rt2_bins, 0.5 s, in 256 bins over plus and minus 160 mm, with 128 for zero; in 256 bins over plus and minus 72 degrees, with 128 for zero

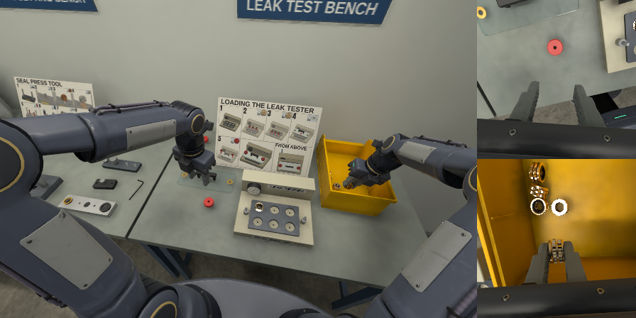R 541 -315 103, 14 20 -97, -5 -98 -21, 18. L 402 198 207, 0 0 -100, -35 -94 0, 44. Base. Camera 51 13 702, 67 12 -73, 17 -99 0

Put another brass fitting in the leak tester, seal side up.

0 126 126 138 128 128 128 255 128 128 128 128 128 128 154 128 128 128
